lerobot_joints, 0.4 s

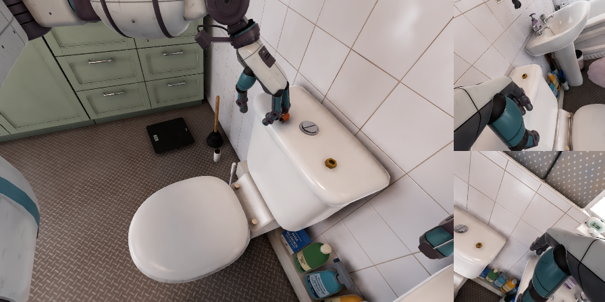R joints 147 28 -82 124 -103 98 -86, 599 54 578, 0 0 -100, 100 0 0, 119, tips 21 -14 152, 30 130 154, 6 130 155. L joints -1 86 43 121 100 -63 -24, 580 429 395, 1 7 -100, -66 75 4, 46, tips 21 -25 153, 30 -91 155, 6 -91 155. Torso joints 272. Camera 325 83 749, 30 55 -78, 92 -38 8
{"right_j1.pos": 146.6, "right_j2.pos": 28.2, "right_j3.pos": -81.9, "right_j4.pos": 123.9, "right_j5.pos": -102.6, "right_j6.pos": 98.2, "right_j7.pos": -86.2, "right_grip.pos": 100, "right_thumb_x.pos": 21.3, "right_thumb_y.pos": -13.5, "right_thumb_z.pos": 151.9, "right_index_x.pos": 30.0, "right_index_y.pos": 129.5, "right_index_z.pos": 153.6, "right_middle_x.pos": 5.7, "right_middle_y.pos": 130.2, "right_middle_z.pos": 154.5, "left_j1.pos": -1.1, "left_j2.pos": 85.5, "left_j3.pos": 43.3, "left_j4.pos": 121.1, "left_j5.pos": 100.2, "left_j6.pos": -63.3, "left_j7.pos": -23.8, "left_grip.pos": 39, "left_thumb_x.pos": 20.9, "left_thumb_y.pos": -24.7, "left_thumb_z.pos": 153.0, "left_index_x.pos": 29.9, "left_index_y.pos": -91.4, "left_index_z.pos": 154.7, "left_middle_x.pos": 6.0, "left_middle_y.pos": -91.4, "left_middle_z.pos": 154.6, "t1.pos": 272.3}

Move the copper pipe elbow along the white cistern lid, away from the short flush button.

{"right_j1.pos": 146.6, "right_j2.pos": 28.2, "right_j3.pos": -81.9, "right_j4.pos": 123.9, "right_j5.pos": -102.6, "right_j6.pos": 98.2, "right_j7.pos": -86.2, "right_grip.pos": 100, "right_thumb_x.pos": 21.2, "right_thumb_y.pos": -13.5, "right_thumb_z.pos": 151.9, "right_index_x.pos": 30.0, "right_index_y.pos": 129.5, "right_index_z.pos": 153.6, "right_middle_x.pos": 5.7, "right_middle_y.pos": 130.2, "right_middle_z.pos": 154.5, "left_j1.pos": -2.1, "left_j2.pos": 98.3, "left_j3.pos": 40.3, "left_j4.pos": 110.9, "left_j5.pos": 104.0, "left_j6.pos": -54.5, "left_j7.pos": -19.1, "left_grip.pos": 39, "left_thumb_x.pos": 21.2, "left_thumb_y.pos": -25.3, "left_thumb_z.pos": 153.8, "left_index_x.pos": 29.8, "left_index_y.pos": -91.2, "left_index_z.pos": 154.7, "left_middle_x.pos": 6.0, "left_middle_y.pos": -91.4, "left_middle_z.pos": 154.5, "t1.pos": 272.3}
